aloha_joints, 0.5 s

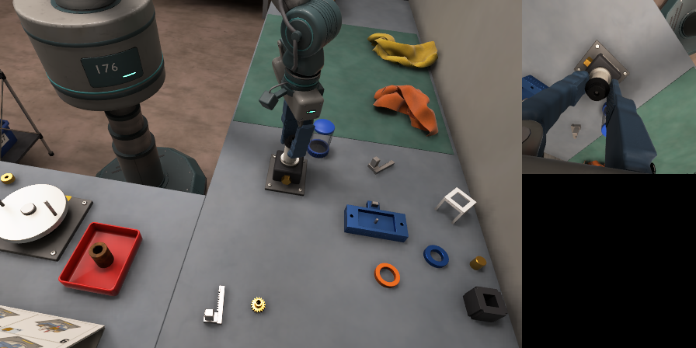R joints -23 55 78 -1 47 -53, 636 257 901, 0 -1 -100, -97 22 0, 33. Torso joints 248. Camera 1029 -79 1390, -53 36 -77, 50 86 6
[-0.405, 0.954, 1.363, -0.013, 0.827, -0.930, 0.37, 0.248]

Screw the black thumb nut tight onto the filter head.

[-0.413, 0.989, 1.285, -0.003, 0.864, 0.216, 0.30, 0.248]
